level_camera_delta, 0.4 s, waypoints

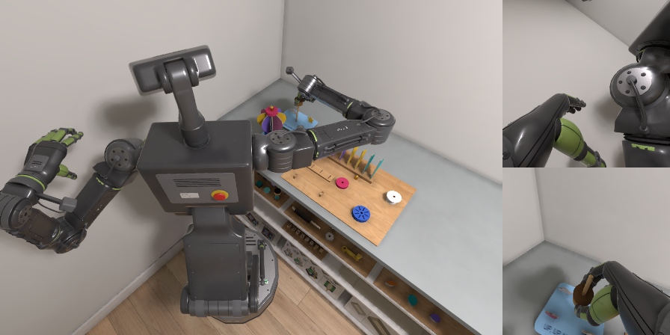R 195 736 958, -29 92 28, 68 -1 74, 30, tips 16 23 125, 24 68 125, 6 68 125, -10 43 56, -22 42 50. L -503 506 452, -14 71 69, -18 66 -73, 96, tips 15 12 123, 21 -106 124, 4 -106 125, -13 -107 122, -28 -104 102. Base. Camera 879, -3 79 62, 100 4 0

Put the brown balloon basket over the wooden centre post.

R500563500500500500485t501513497i499494499m500494498r500499500l501500501 L500500500 B500500500
